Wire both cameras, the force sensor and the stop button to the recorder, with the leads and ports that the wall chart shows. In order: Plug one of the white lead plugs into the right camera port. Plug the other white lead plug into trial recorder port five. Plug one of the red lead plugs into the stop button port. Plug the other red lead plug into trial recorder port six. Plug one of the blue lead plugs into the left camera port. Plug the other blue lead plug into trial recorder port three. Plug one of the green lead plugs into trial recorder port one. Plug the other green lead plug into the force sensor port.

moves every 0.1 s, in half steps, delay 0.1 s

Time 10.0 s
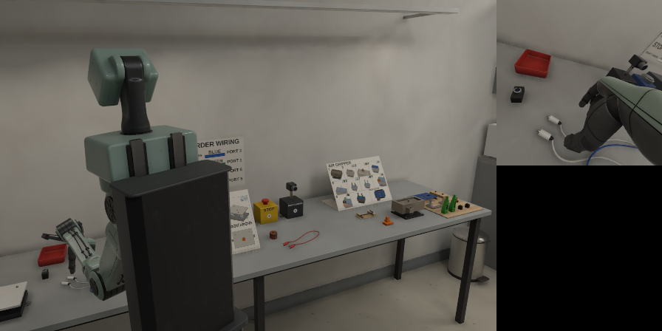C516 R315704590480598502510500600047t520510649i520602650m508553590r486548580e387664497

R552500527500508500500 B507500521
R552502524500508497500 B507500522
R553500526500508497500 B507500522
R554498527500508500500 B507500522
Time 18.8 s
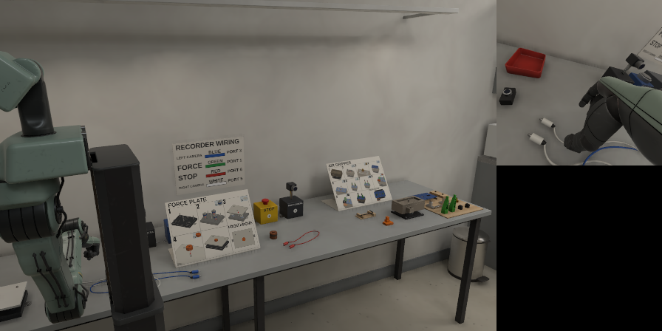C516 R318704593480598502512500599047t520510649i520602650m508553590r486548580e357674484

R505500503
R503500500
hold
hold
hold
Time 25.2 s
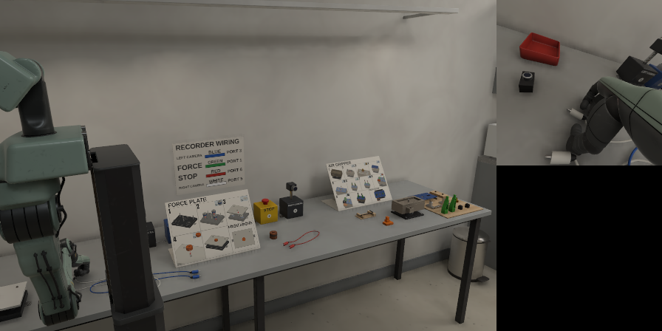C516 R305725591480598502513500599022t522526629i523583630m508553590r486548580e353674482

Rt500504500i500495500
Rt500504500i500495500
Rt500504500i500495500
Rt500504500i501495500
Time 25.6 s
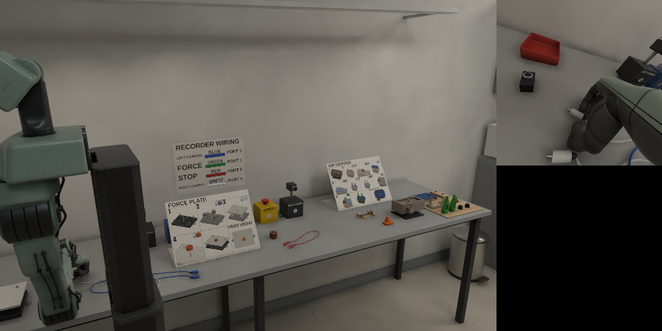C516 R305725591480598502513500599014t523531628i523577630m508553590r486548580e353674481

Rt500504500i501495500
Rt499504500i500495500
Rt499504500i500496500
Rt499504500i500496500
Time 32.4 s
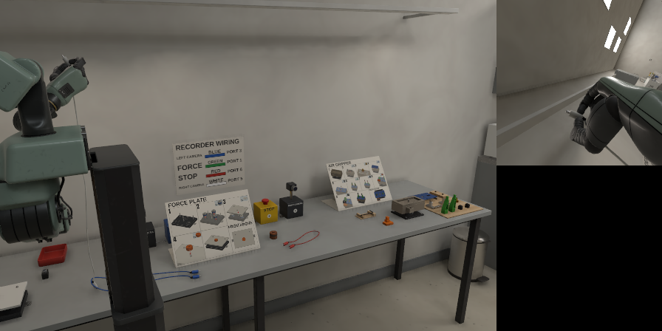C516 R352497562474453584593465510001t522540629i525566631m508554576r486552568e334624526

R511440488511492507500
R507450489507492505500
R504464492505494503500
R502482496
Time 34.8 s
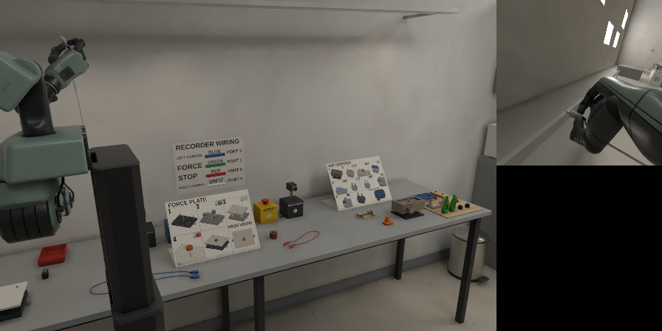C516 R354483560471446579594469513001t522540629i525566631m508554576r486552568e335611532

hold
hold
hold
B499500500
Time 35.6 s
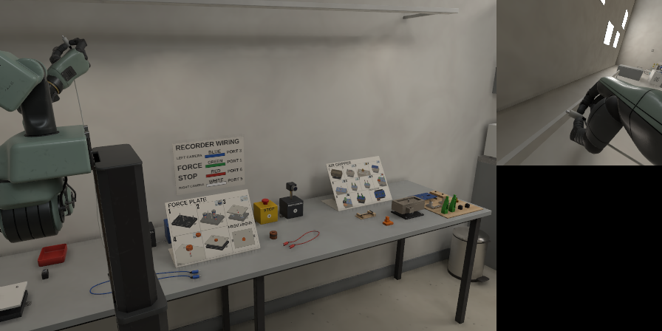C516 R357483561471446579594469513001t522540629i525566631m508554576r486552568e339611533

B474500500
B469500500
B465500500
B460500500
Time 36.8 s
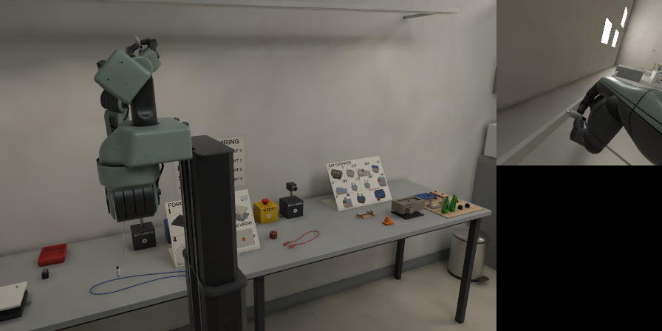C516 R409483585471446579594469513001t522540629i525566631m508554576r486552568e387611556

B436500500
B435500500
B434500500
B435500500
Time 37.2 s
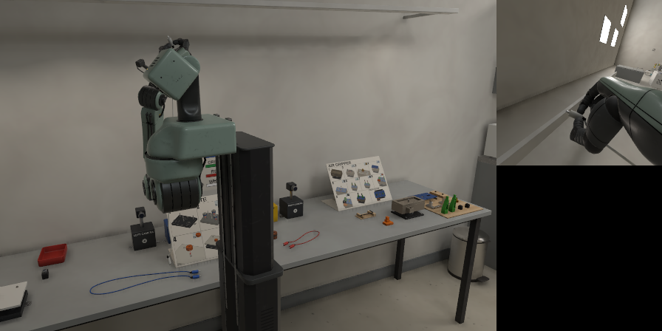C516 R435483598471446579594469513001t522540629i525566631m508554576r486552568e413611568

B436500500
B437500500
B438500500
B440500499
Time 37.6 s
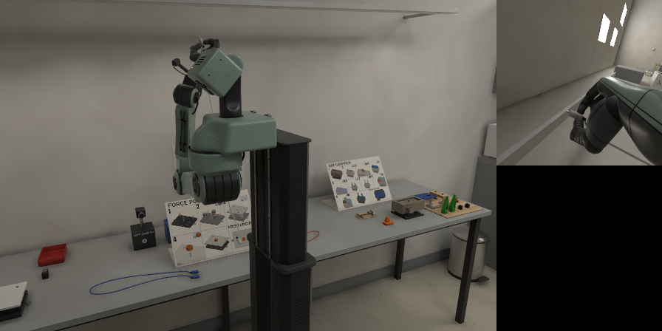C516 R461483610471446579594469513001t522540629i525566631m508554576r486552568e439611580

B443500499
B446500500
B449500500
B452500500
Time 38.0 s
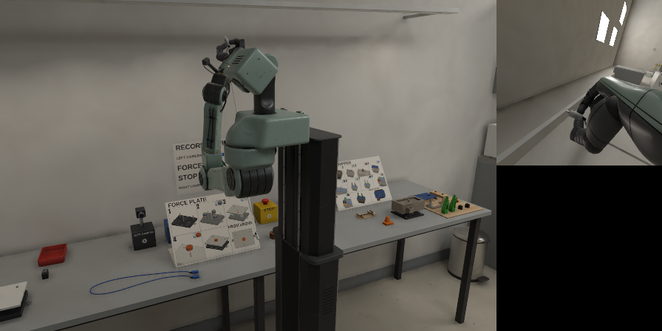C516 R484483620471446579594469513001t522540629i525566631m508554576r486552568e462611591

B456500500
B460500500
B465500500
B469500500
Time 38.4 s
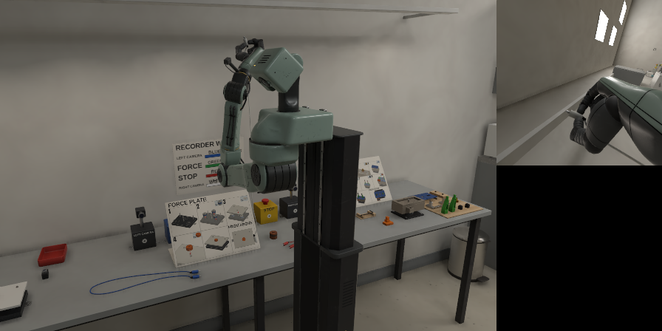C516 R501483629471446579594469513001t522540629i525566631m508554576r486552568e480611600

B474500500
B480500500
B485500500
B490500500
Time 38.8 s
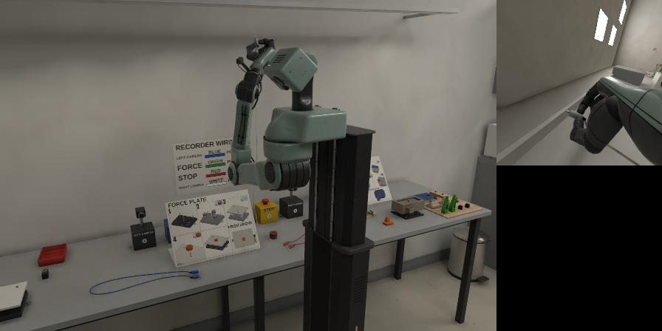C516 R511483633471446579594469513001t522540629i525566631m508554576r486552568e491611605

B495500500
B497500500
B493500501
B487500502
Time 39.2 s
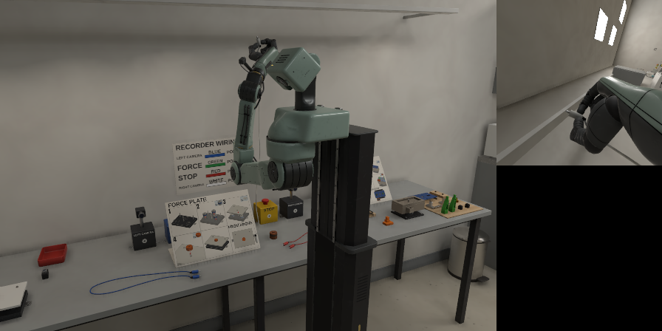C516 R512483634471446579594469513001t522540629i525566631m508554576r486552568e494611606

B481500504
B475500505
B469500506
B464500506
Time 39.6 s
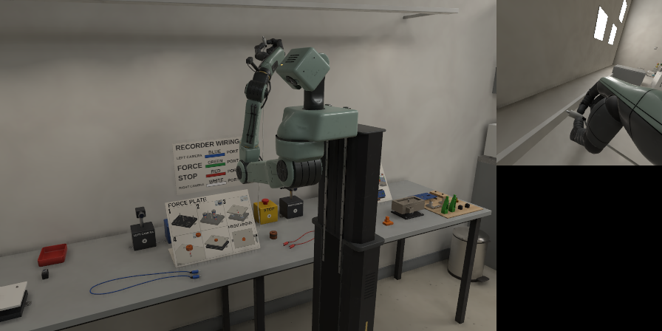C516 R520483637470446579594469514001t522540629i525566631m508554576r486552568e500611609

B459500507
B454500508
B450500509
B446500510
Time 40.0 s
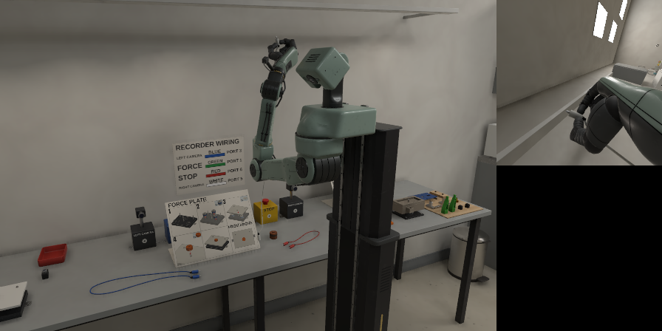C516 R534483645469446578594469516001t522540629i525566631m508554576r486552568e514611615

B443499511
B441499511
B439499510
B436499510
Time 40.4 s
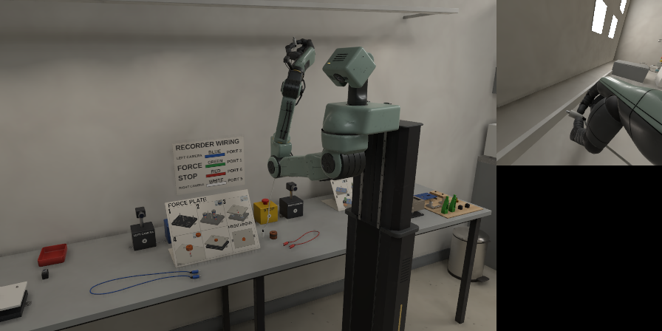C516 R553483655466446577593469519001t522540629i525566631m508554576r486552568e533611625

B435499510
B436500510
B436499510
B437499512
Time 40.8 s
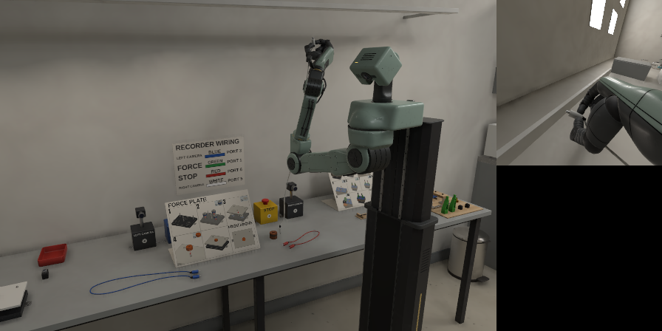C516 R575483668464446576592469522001t522540629i525566631m508554576r486552568e556611637

B438499510
B441500509
B443500509
B446499510
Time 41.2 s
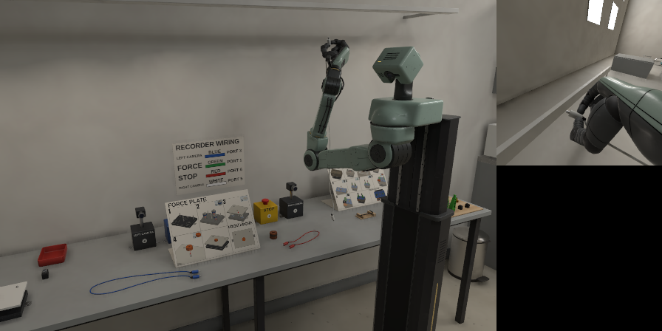C516 R595483681461446575592469525001t522540629i525566631m508554576r486552568e577611649

B450499510
B455500507
B459500505
B464500507
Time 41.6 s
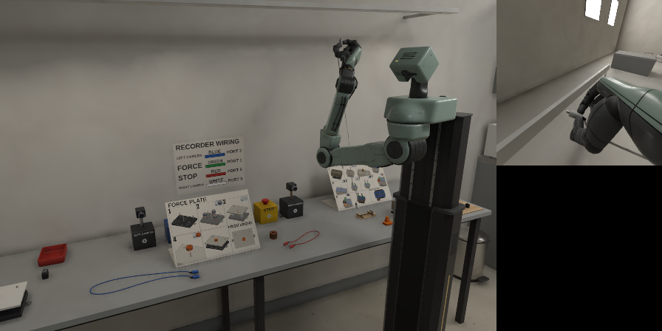C516 R610483691459446574591469527001t522540629i525566631m508554576r486552568e593611660

B469500506
B475500505
B481500504
B487500502
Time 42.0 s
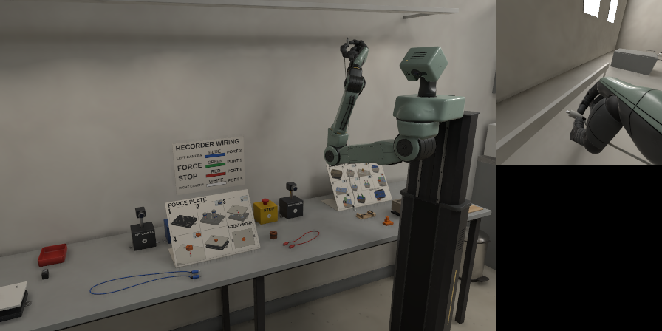C516 R620483698458446573590469529001t522540629i525566631m508554576r486552568e605611667

B493500501
hold
hold
hold
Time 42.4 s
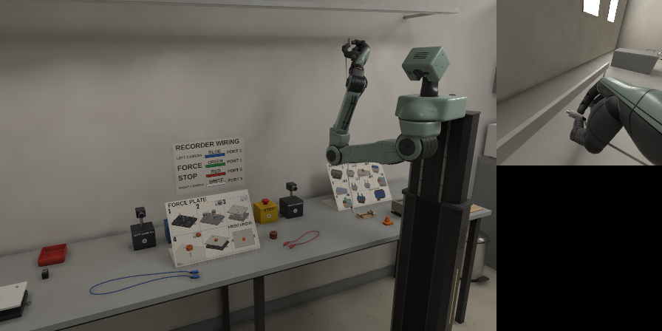C516 R620483699458446573590469529001t522540629i525566631m508554576r486552568e606611668

hold
hold
hold
hold
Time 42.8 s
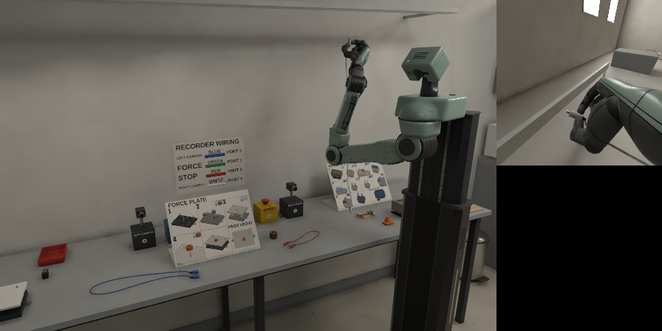C516 R620483699458446573590469529001t522540629i525566631m508554576r486552568e606611668

hold
hold
hold
hold
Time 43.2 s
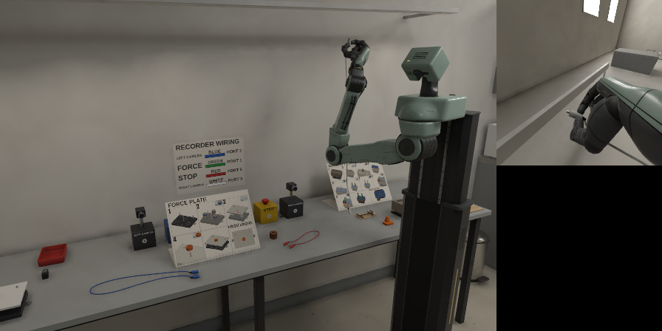C516 R620483699458446573590469529001t522540629i525566631m508554576r486552568e606611668

R511508501498502501500
R524520503497506503500
R545538507494510505500
R564552511491514508500
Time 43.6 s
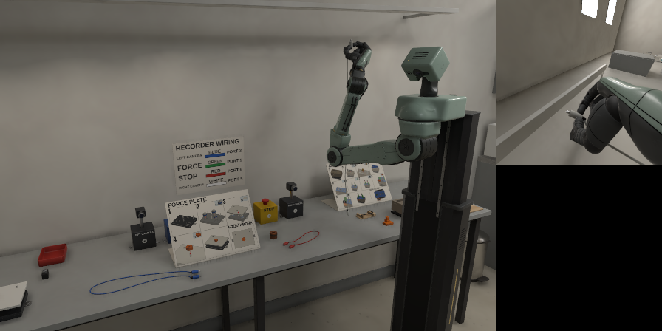C516 R624487699461447575592470527001t522540629i525566631m508554576r486552568e608612668

R584562516489518512500
R599564518488520513500
R606558521486524512500
R610552522486526512500
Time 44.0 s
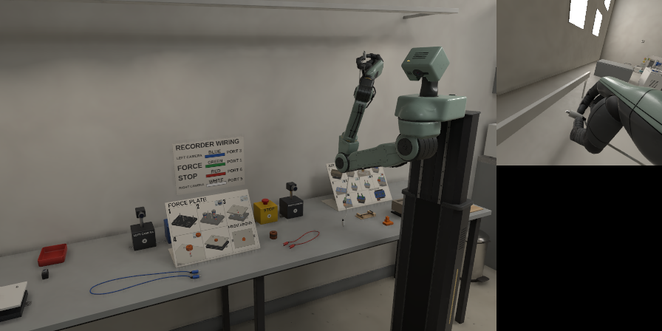C516 R644500703476451584597480516001t522540629i525566631m508554576r486552568e618621671

R607546522486526512500
R602544522486526512500
R583556521482524510500
R561572517478520508500
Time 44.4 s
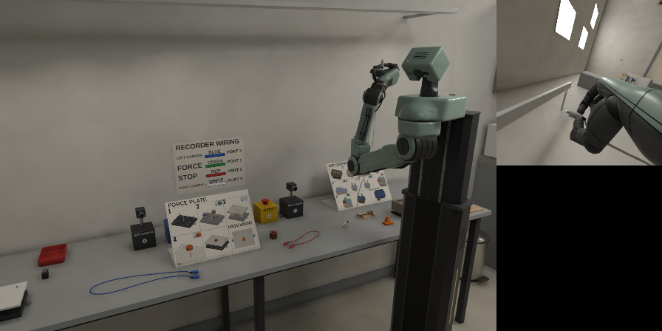C516 R668512708496458591599489499001t522540629i525566631m508554576r486552568e634627674

R529590510475516508500
R504606507471512506500
R488616507470510504500
R485620507469508503500
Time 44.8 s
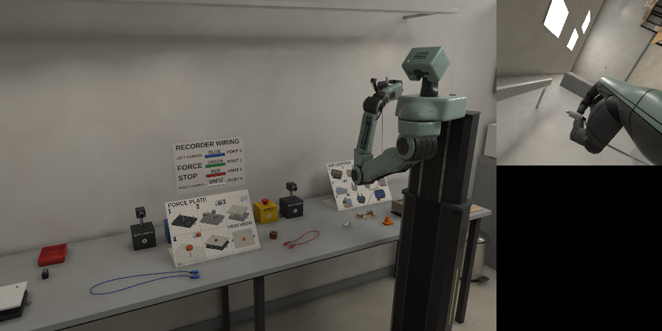C516 R674534711508477597599492490001t522540629i525566631m508554576r486552568e638637669

R482620510466506503500
R481620508466504503500
R475620508466502500500
R471618509466498500500
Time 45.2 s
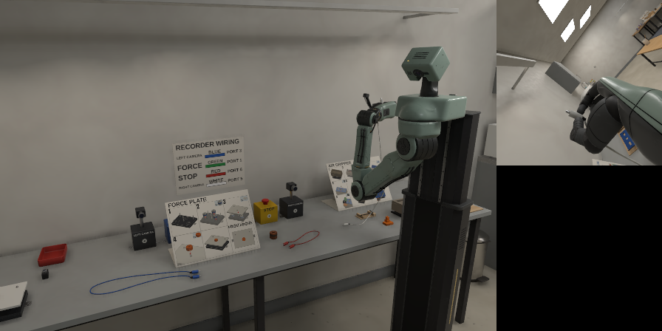C516 R670562713512501599599491488001t522540629i525566631m508554576r486552568e635652656

R468618511466496500500
R465616511466494500500
R461614512466492500500
R455614512466490500500
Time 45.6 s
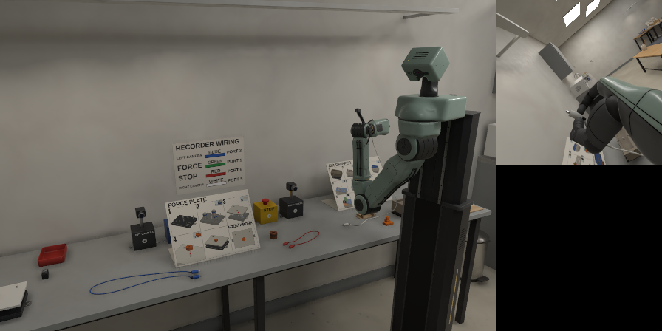C516 R663589715509525596599488494001t522540629i525566631m508554576r486552568e636664642

R452612511466490500500
R448610513466488500500
R445608512467488501500
R442606512469486503500
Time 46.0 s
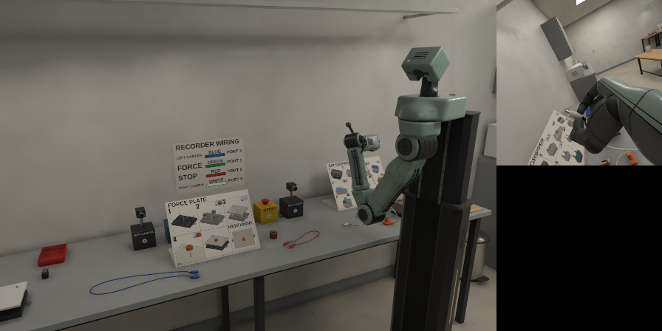C516 R651615718501548588599488505001t522540629i525566631m508554576r486552568e637671630

R438604510467484504500
R435602510467484504500
R431602508468484506500
R428600508468482509500
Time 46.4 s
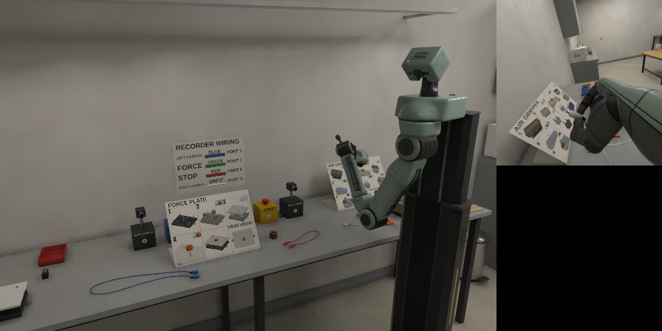C516 R635642720490569571598495520001t522540629i525566631m508554576r486552568e637674623

R424596506468482511500
R424594503469482513500
R423594502469482516500t503510496
R422594500469484519500
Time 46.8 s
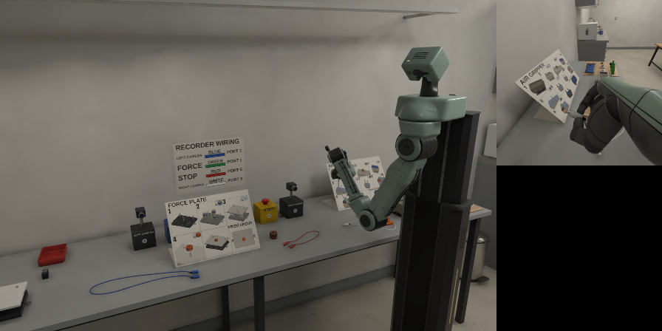C516 R619662720476581554595507531001t523540629i525566631m508554576r486552568e637675623

R422594500468486521500
R422594498468486524500
R421592496467486526500
R418590496465488527500
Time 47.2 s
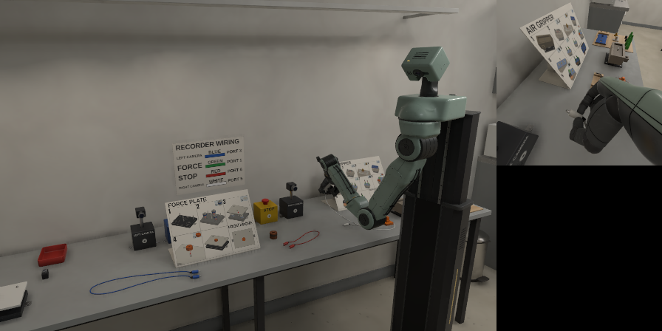C516 R601683719459586530588530536001t523540629i525566631m508554576r486552568e635674624

R418590493465490530500
R420590492465492530500
R427580491468496527500
R438566492472498523500
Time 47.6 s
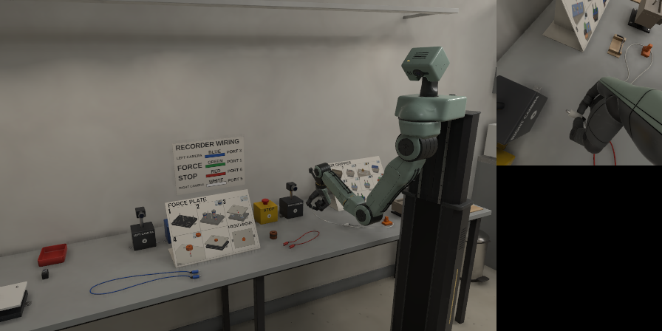C516 R580706715439579502576559528001t523540629i525566631m508554576r486552568e633670630

R456546495480498517500
R473528499488500510500
R487512500495500507500
hold
